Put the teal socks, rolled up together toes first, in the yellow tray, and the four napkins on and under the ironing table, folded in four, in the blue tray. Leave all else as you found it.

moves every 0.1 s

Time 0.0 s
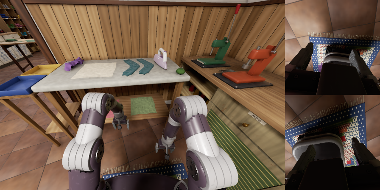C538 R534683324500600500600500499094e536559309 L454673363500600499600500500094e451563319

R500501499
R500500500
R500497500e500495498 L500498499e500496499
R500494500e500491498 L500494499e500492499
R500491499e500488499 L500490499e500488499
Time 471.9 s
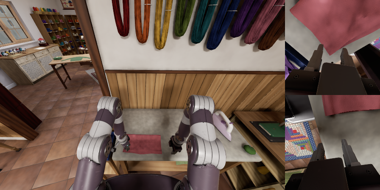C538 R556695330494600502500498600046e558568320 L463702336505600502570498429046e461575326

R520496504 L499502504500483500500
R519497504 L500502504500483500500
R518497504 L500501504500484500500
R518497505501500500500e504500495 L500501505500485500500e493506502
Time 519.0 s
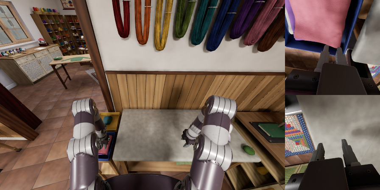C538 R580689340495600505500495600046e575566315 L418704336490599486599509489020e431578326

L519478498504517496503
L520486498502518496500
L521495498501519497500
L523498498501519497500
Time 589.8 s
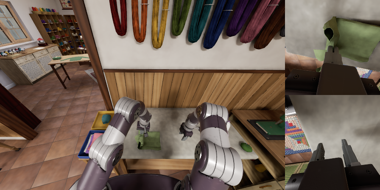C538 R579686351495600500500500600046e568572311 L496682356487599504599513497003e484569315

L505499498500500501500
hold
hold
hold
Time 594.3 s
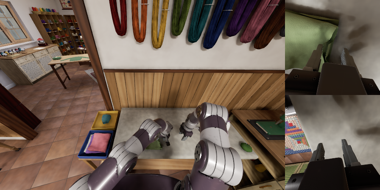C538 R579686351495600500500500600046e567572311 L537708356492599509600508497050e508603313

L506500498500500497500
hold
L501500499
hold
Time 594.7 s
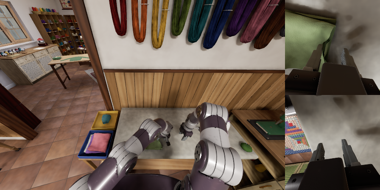C538 R579686351495600500500500600046e567572311 L538708356494599509600507497050e507603313

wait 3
L500501498
hold
hold
L501500498
hold
hold
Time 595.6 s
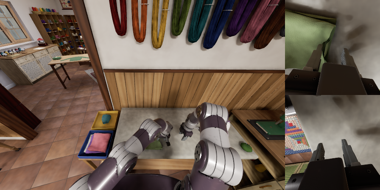C538 R579686351495600500500500600046e567572311 L538708355494599509600507497050e507603313

L503501499500500498500
L506501499499500495500
L508501499499500494500
L508501499499500495500
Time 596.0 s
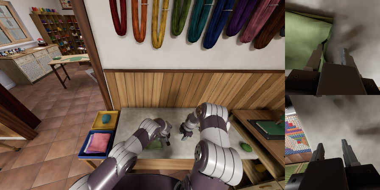C538 R579686351495600500500500600046e567572311 L540709355499600508600501497050e507602314

L507502499498500496500
L506502499498500497500
L505503498499500498500
L505503498499500498500
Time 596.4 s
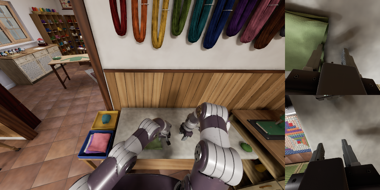C538 R579686351495600500500500600046e567572311 L542710355504600505600496497050e506604314

L505502499
L504500499
L504501498
L504500498
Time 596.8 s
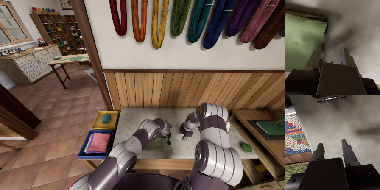C538 R579686351495600500500500600046e568572311 L544710355505600505600495497050e507605314

L503492499
L501485499
L500481498
L496482498
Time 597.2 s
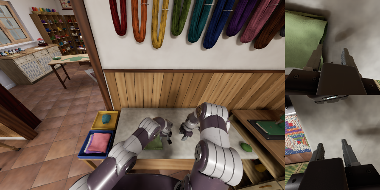C538 R579686351495600500500500600046e567572311 L544704355505600505600495497050e506600314

L483488499
L468495500499500500500
L460498500498500500500
L460498500498500500500
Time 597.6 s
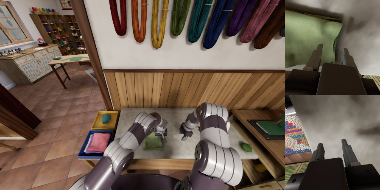C538 R579686351495600500500500600046e567572311 L532701356506600504600494497050e500591316

L461499500498500501500
L461499500498500501500
L460499499498500501500
L460498499498500500500
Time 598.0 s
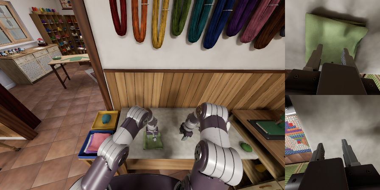C538 R579686351495600500500500600046e568572311 L515700356506600501600494497050e491585320

L460498499498500500500
L463499500498500501500
L477504499
L493508499
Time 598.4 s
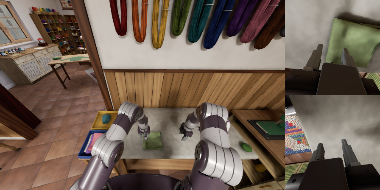C538 R579686351495600500500500600046e568572311 L501700356507600498600493497050e483582323

L501511499
L502510499
L501506499
hold
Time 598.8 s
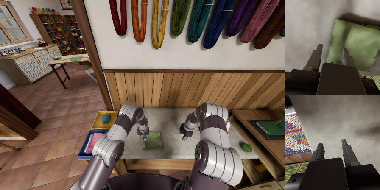C538 R579686351495600500500500600046e568572311 L500704356506600498600494497050e483585324

hold
hold
hold
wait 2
L502500499
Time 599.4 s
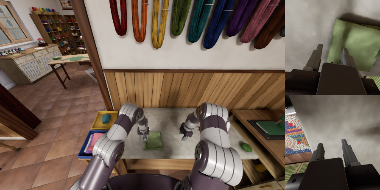C538 R579686351495600500500500600046e568572311 L500704356506600498600494497050e483585324

hold
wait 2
L501501499
L501504499
L501506499
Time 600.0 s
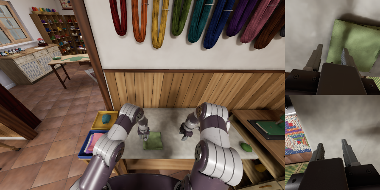C538 R579686351495600500500500600046e568572311 L501705356506600498600494497050e484586325

L501506498
L502505498
L502505499
L501506499
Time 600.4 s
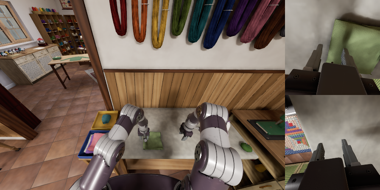C538 R579686351495600500500500600046e568572311 L501707356506600498600494497050e484588325

L501506499
L501506499
L501506499
L501506499
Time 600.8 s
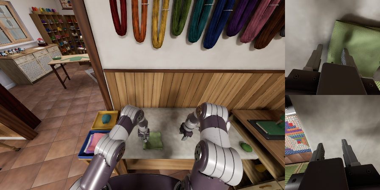C538 R579686351495600500500500600046e568572311 L501710356506600498600494497050e484590326

L501505499
L501505499
L501500499
hold
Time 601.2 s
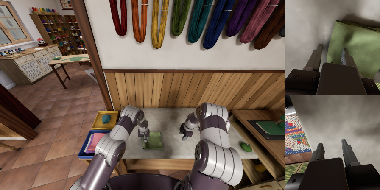C538 R579686351495600500500500600046e568572312 L501711357505600498600494497050e485591326

L501500499
hold
hold
hold
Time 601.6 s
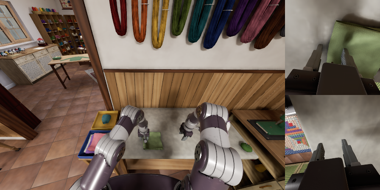C538 R579686351495600500500500600046e568572311 L501710356506600498600494497050e484591326

hold
L501501499
L501502499500500501500
L501503499
L502503499500500500497
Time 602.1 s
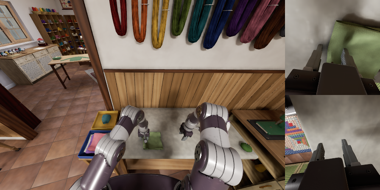C538 R579686351495600500500500600046e568572312 L501711357505600498600495497050e485591326

L503502499
L505502499500500499495
L507502499
L507502498500501498495
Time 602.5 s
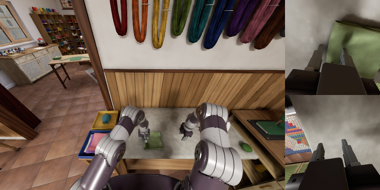C538 R579686351495600500500500600046e568572312 L502711357505600498600495497045e486591326

L507501498
L506501498499500498495
L506501498499500498500
L506502498500500498495
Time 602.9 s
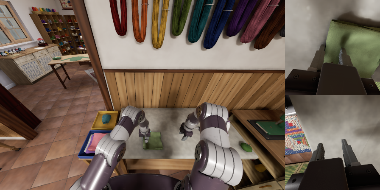C538 R579686351495600500500500600046e568572311 L503710356507600498600493497038e486591326

L506502499500500497500
L506501499500500497495
L506502499500500497500
L506502499500500496495
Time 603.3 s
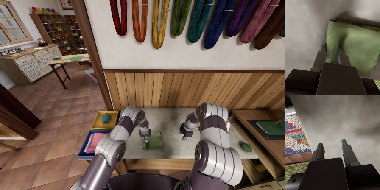C538 R579686351495600500500500600046e568572312 L505710356510599498599490497031e486591326

L506501499500501496500
L505501499499501495495
L504502499499500495500
L504502499500500495495
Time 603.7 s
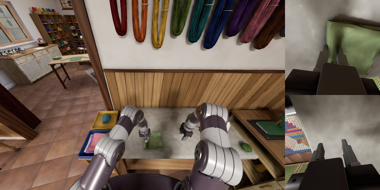C538 R579686351495600500500500600046e568572312 L506710356516599498599484497023e484591326

L504502499500500497500
L503502499500500499495
L503501499
L502501499500500499495
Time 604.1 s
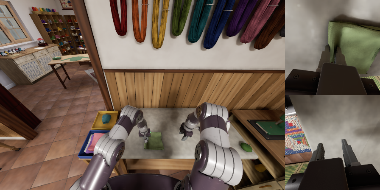C538 R579686351495600500500500600046e568572312 L506710356518598498598482497015e484591326

hold
L501501499500500500497
hold
L501502499500500500497
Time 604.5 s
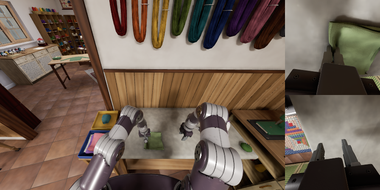C538 R579686351495600500500500600046e568572312 L507710356519598498598481497008e483592326

hold
hold
hold
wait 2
L498496499500500498500
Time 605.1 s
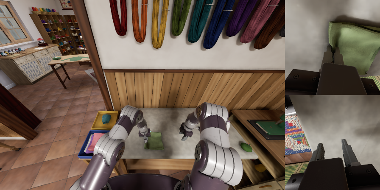C538 R579686351495600500500500600046e568572312 L506710356519598498598481497007e483592327

L495492499499500497500
L493489499499500496500
L492489498500500496500
L486492497500500497500
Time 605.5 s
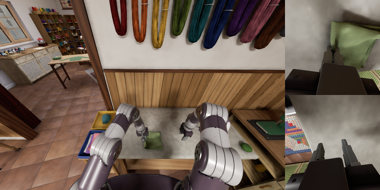C538 R579686351495600500500500600046e568572311 L503706356525597497597475497007e479588326

L479495497500500498500
L476497497500500498500
L476498497500499497500
L476498496500499497500
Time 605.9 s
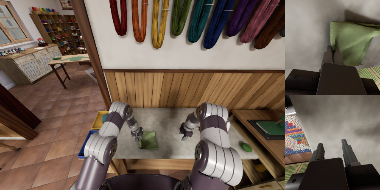C538 R579686351495600500500500600046e568572311 L492704356529596497596471498007e471585327

L476497496501499498500
L476497496501500498500
L476497497500500498500
L476498497500499498500
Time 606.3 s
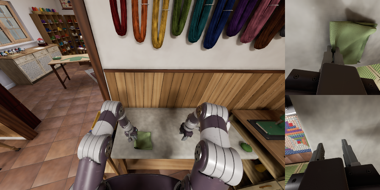C538 R579686351495600500500500600046e568572311 L481703355533595498595467498007e461583328

L476498496500499498500
L474497496501499498500
L472496497
L472496497501500499500
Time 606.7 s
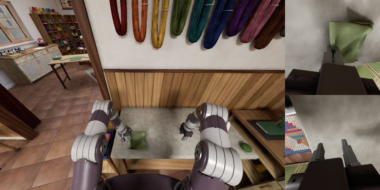C538 R579686351495600500500500600046e568572311 L469701355535594500594465499007e452582327

L472496497
L471496497501499500500
L471496497
L472496497501499499500
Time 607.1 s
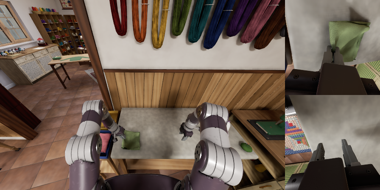C538 R579686351495600500500500600046e568572311 L456699354537593501593463499007e442580326

L472496497
L472496497501499500500
L472496497501499500500
L473495498
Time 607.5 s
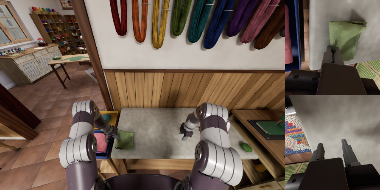C538 R579686351495600500500500600046e568572311 L444698354538592503593462500007e432579323

L474496498501500501500
L475496498
L475496498501499502500
L475496498
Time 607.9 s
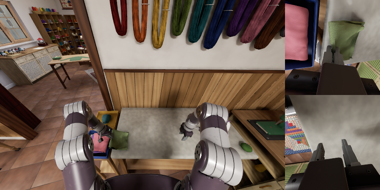C538 R579686351495600500500500600046e568572311 L432696354536593505593464500007e425579321

L475496498
L475496498501500501500
L475496498501500502500
L476497497
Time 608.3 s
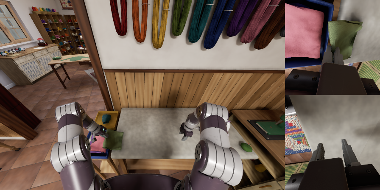C538 R579686351495600500500500600046e569572311 L421694353535593506594465500007e419578318

L476497497501500501500
L477499498501499502500
L479503499501499503500
L481504499501500503500
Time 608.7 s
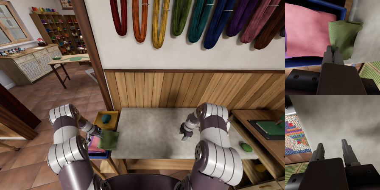C538 R579686351495600500500500600046e569572312 L410695353533594507594467500007e414580316

L481504498
L480504498501500503500
L481505498
L481504498501500503500
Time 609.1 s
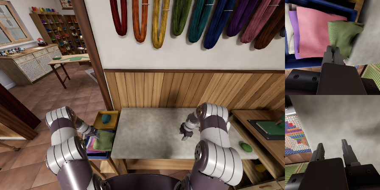C538 R579686351495600500500500600046e569572311 L401697353530595508595470500007e409582315

L481505498500500503500
L482508498500499503500
L484510498501499503500
L486511498501500503500
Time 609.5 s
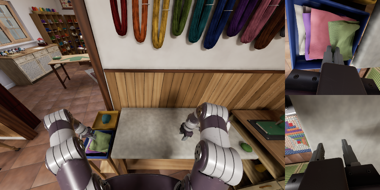C538 R580686351495600500500500600046e569572311 L393700353526596509596474500007e406586314

L486512498501500503500
L486512498501500503500
L486511498501500503500
L488511498502500502500
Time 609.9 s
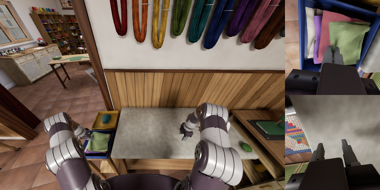C538 R580686351495600500500500600046e569572311 L387706353523597510597477500007e402592314

L492512498502499502500
L494512498
L495512498501500501500
L497507499501500501500
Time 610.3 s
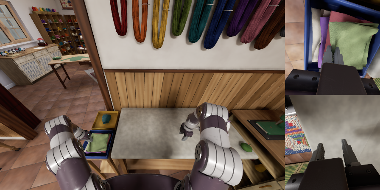C538 R580686351495600500500500600046e569572311 L384711353522597511598478500007e400597314

hold
hold
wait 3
L501498498
hold
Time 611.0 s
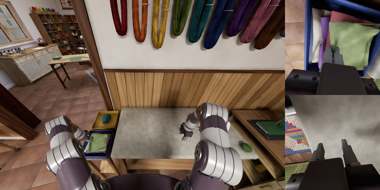C538 R580686351495600500500500600046e569572311 L383711353521597512598479500007e400597314

hold
hold
hold
L503504498
L503509498501500501515
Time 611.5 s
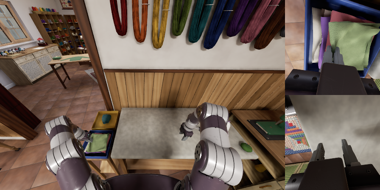C538 R580686351495600500500500600046e569572312 L384712353521597512598479500007e400598314

L500507498501500502500
L496502498501500502539
L493500498500500504500
L491500498500500506500
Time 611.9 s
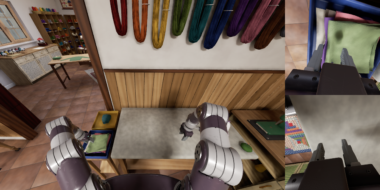C538 R580686351495600500500500600046e569572312 L381714352516598512599484500046e400599314

L492499499500500506500
L493499499500500505500
L496499499
L498498498501500502500
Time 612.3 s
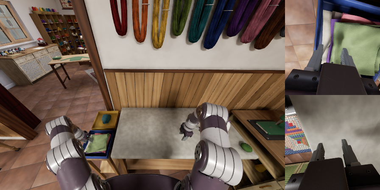C538 R580686351495600500500500600046e569572311 L378714353511599512599489500046e400598314

L500491498
L501483498
L502480498
L502480498500500501500
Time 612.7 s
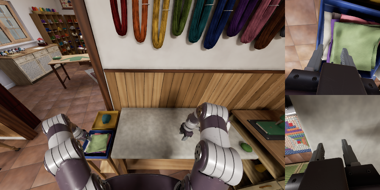C538 R580686351495600500500500600046e569572312 L377707352509599513600490500046e401593313

L501480498
L501481498
L501488498
hold
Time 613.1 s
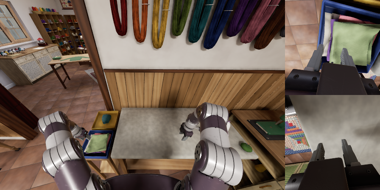C538 R579686351495600500500500600046e569572312 L377701352509599513600491500046e402587312

hold
hold
R499496498500500500508 L507490496499500501508
R496492496500500500516 L512480494498500502516
R495491495 L513476494498500502500
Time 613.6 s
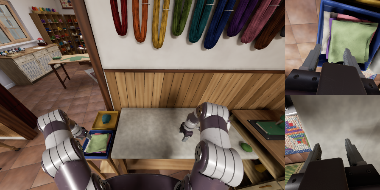C538 R579684350495600500500500600062e568571310 L379697351507599511600493500062e404582311

R495491496499500500508 L513477494497500502508
R495491496 L513477495497500501500
R495491497499499500504 L515478495497500501503
R494490495 L527480493497500501500
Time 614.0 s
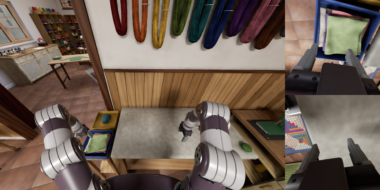C538 R576680349495600498500502600074e566567309 L385687349505600507600495501073e410573310

R493488493499500501503 L539482492496500501503
R493488492 L546483491496501501500
R493488492499500500503 L547483491496501500504
R492488492 L547484492496500500500
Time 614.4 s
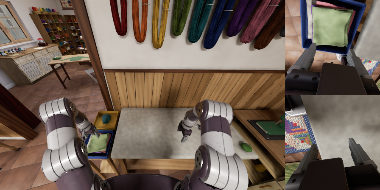C538 R572675347495600497500503600080e562563306 L402679346503600502600497500080e422563309

R492488493499500500504 L546484492496500500503
R492489493e493498501 L546484492496500500500e524489505
R492489492499500501503 L547484492495500500504
R492488492499500501500 L548484492495500500500
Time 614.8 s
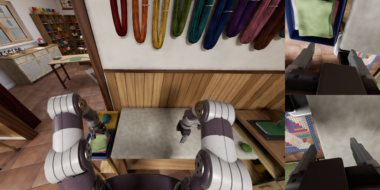C538 R568671344495600496500504600087e560560302 L421674343502600496600498501087e434557308

R492488492499500500504 L547484492496500500503
R492488492499500500500 L547483491496500500500
R493488492499500501503 L547484491496500500504
R493488492498500501500 L547484492496500500500
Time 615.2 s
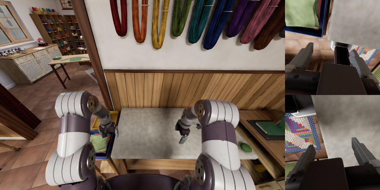C538 R564666341495600495500505600094e557556298 L438667340500600490600500501094e446551304

R493489493 L544485492496500500500
R496494495 L528490495
R499498498 L512497498
hold
